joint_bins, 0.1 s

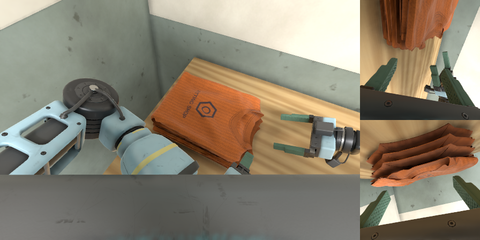R joints -4 62 6 113 121 -47 -72, 396 -317 116, 43 80 -42, -88 48 3, 110. L joints 91 -7 -115 125 5 -93 10, 274 -156 135, 65 -56 -52, 39 -34 85, 77. Torso joints 467. Base. Head 0 57. Camera 144 -1 571, 54 0 -84, 0 -100 0

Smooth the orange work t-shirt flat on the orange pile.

134 131 124 129 129 130 138 255 131 132 129 131 128 135 126 255 128 128 128 128 128 128
